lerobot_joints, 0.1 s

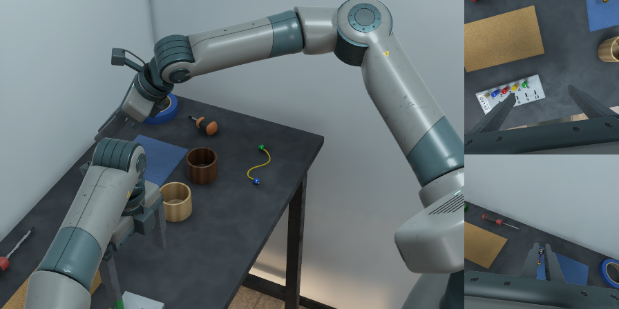R joints -57 146 60 85 98 -47 31, 822 -199 996, 60 22 -77, 34 -94 0, 14. L joints 99 13 -84 86 -81 98 -105, 613 -11 901, 0 0 -100, 0 -100 0, 128. Torso joints 521. Camera 21 600 1907, 39 -63 -66, -86 -51 -2
{"right_j1.pos": -57.4, "right_j2.pos": 145.8, "right_j3.pos": 60.1, "right_j4.pos": 84.8, "right_j5.pos": 97.9, "right_j6.pos": -47.1, "right_j7.pos": 30.7, "right_grip.pos": 11, "left_j1.pos": 99.4, "left_j2.pos": 12.7, "left_j3.pos": -84.2, "left_j4.pos": 86.3, "left_j5.pos": -81.4, "left_j6.pos": 98.4, "left_j7.pos": -105.3, "left_grip.pos": 100, "t1.pos": 521.2}

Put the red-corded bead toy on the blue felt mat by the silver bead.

{"right_j1.pos": -59.1, "right_j2.pos": 145.0, "right_j3.pos": 58.4, "right_j4.pos": 87.0, "right_j5.pos": 94.3, "right_j6.pos": -43.5, "right_j7.pos": 33.6, "right_grip.pos": 0, "left_j1.pos": 99.4, "left_j2.pos": 12.7, "left_j3.pos": -84.2, "left_j4.pos": 86.2, "left_j5.pos": -81.4, "left_j6.pos": 98.4, "left_j7.pos": -105.4, "left_grip.pos": 100, "t1.pos": 521.1}
